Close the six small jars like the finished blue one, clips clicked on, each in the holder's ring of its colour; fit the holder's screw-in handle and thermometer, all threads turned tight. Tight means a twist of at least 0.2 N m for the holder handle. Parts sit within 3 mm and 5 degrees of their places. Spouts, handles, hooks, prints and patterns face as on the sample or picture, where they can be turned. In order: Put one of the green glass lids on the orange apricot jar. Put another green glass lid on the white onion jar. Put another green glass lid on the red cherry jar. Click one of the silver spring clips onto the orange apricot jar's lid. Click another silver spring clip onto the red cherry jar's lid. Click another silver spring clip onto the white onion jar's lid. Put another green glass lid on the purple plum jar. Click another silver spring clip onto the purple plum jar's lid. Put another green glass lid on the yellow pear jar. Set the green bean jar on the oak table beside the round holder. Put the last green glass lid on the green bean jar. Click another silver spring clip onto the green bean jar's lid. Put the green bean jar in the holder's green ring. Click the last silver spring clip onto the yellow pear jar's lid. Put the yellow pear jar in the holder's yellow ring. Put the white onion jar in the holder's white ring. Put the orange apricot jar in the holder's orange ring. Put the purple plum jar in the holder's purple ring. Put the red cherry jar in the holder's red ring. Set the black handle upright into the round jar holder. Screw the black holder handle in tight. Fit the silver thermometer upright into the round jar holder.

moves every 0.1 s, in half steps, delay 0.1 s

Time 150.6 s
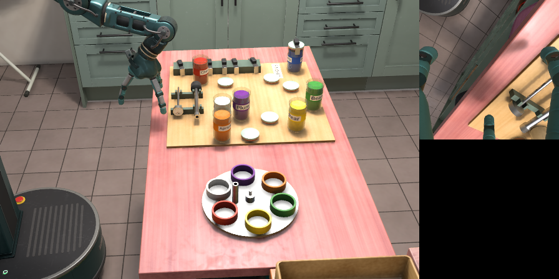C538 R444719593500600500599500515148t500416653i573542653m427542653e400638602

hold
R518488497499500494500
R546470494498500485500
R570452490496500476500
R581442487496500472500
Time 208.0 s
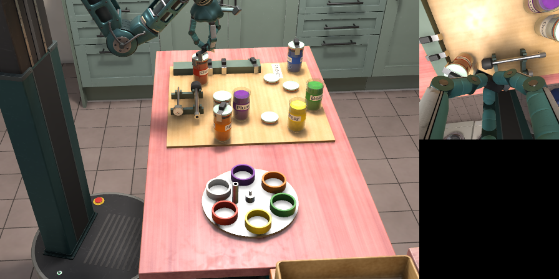C538 R492685612499600501434500425011t500489649i513508651m487507651e429669596

R538510375498560499500i466482472m534482472
R537518377497560501500i466482472m534482472
R535526383497558501500i466482471m534482471
R526532413498542499500i466482471m534482471
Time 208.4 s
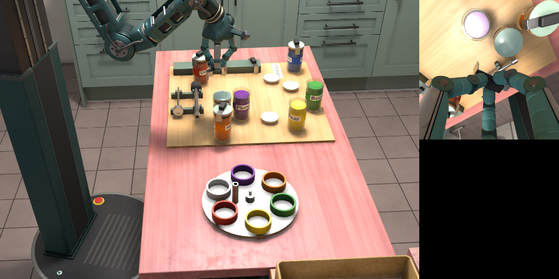C538 R500688586499600501408499461011t500489649i513507651m487507651e431668588

R516534448498524499500i466482471m534482471
R507522478498510499500i466482471m534482471
Ri466483471m534483471
Ri466483471m534483471
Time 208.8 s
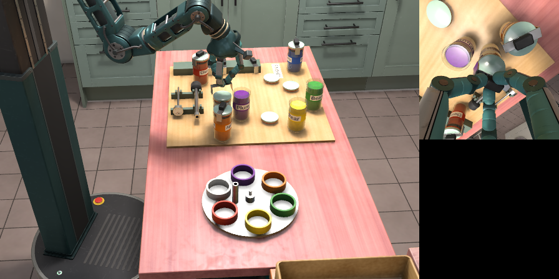C538 R503694576499600501403499477011t500489649i513507651m487507651e430668585

R502500501498500499500i466483471m534483471
Ri466483471m534483471
R500502500i466483471m534483471
R502508501i466483471m534483471
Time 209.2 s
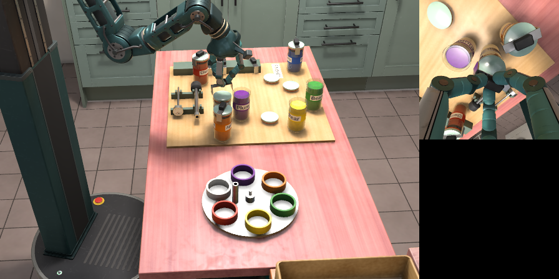C538 R503694576500600500403500477011t500489649i513507651m487507651e430668585

R505516503i466483471m534483471
R505528503i465483471m534483471
R502538501i465483471m534483471
R500534500t500519489i465483471m535483471
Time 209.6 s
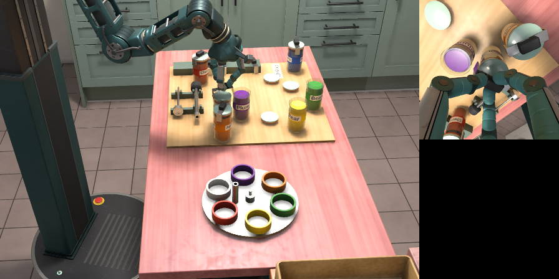C538 R504698576500600500403500477011t500489649i513507651m487507651e429668586

R500522500i465483471m535483471
R500516500i465483471m535483471
R500514500i465483471m535483471
R500514500t500519488i465484471m535484471
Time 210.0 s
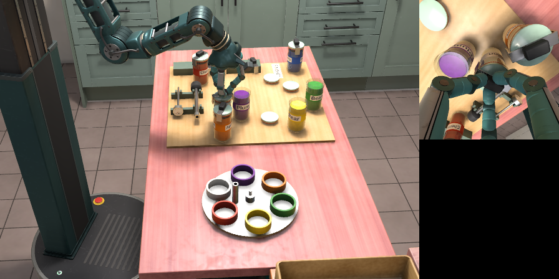C538 R504703576500600500403500477011t500489649i513507651m487507651e427669586

R500520500i465484471m535484471
R500524500i465484471m535484471
R498528499t500521486i468481473m532481473
R497528501
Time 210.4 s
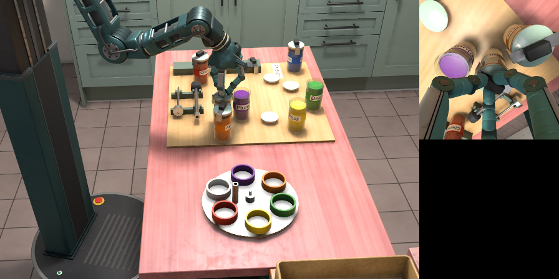C538 R505703576501600500403501477010t500490648i513507650m487507650e427669586

R497526501
R497514501
R497500501
R498498499
R498498499
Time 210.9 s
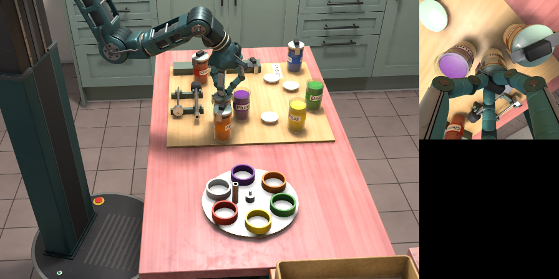C538 R504703576500600500403500477010t500490648i513507650m487507650e427669586

hold
hold
hold
Rt500518488i469482475m531482475
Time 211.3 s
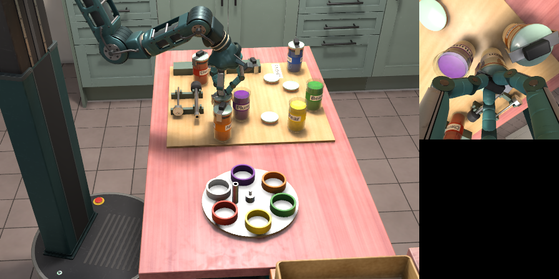C538 R504703576500600500403500477010t500491648i513507650m487507650e427669586

R502498501t500509495i483490490m517490490
Rt500499500i499500500m501500500
R500496500i501500500m499500500
Rt500499499i501500499m499500499
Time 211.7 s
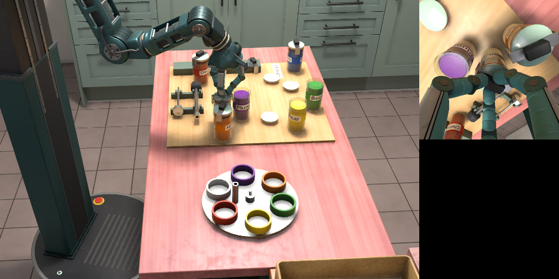C538 R504703576500600500403500477012t500489648i514508651m486508651e427669586

R500496500t500499499i501500499m499500499
R502492501500502500500t500497500i502501499m498501499
R513472501t500487503i509505501m491505501
R531456503500502500500t500479504i515508501m486508501
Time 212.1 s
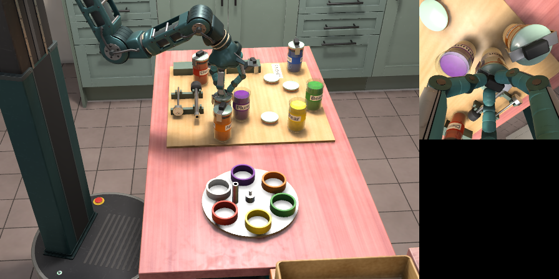C538 R505702576500600500403500478017t500487648i516509651m484509651e428669586

R563466504500504500500t500477503i517510501m483510501
R593488506500506500500t500484502i513507501m487507501
R606508507500506500500t500491501
R605524509500506500500
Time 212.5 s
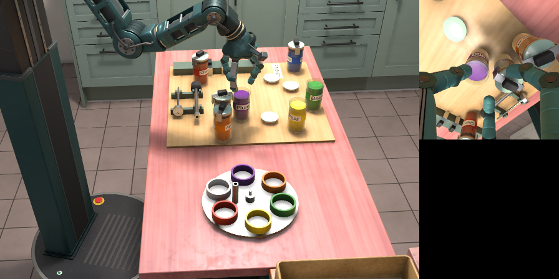C538 R517695577500600500402500480059t500462652i533519652m467519652e440663585

R593540509498506499500
R576556507499504497500
R543572503
R514578500499502497500
